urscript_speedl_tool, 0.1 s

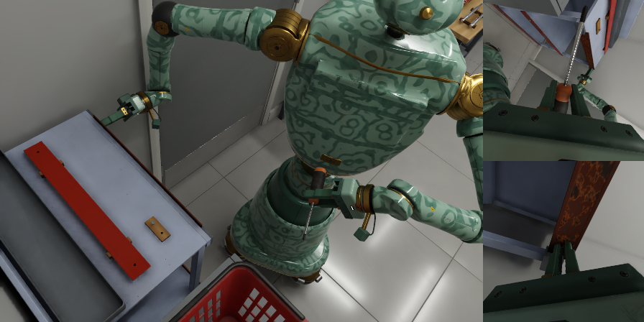R -287 928 750, -71 0 -71, 39 -84 -38, 8. L 295 802 467, -75 60 29, -59 -80 12, 26. Base. Camera 1838, 12 81 57, 99 -14 0

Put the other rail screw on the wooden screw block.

speedl(in_tool([-0.001, 0.004, 0.000, 0.01, 0.00, -2.05]), a=5) # right
rq_move(255) # right
speedl(in_tool([0.000, 0.000, 0.000, 0.00, 0.00, 0.00]), a=5) # left
rq_move(255) # left
set_base([0.000, 0.000, 0.00])
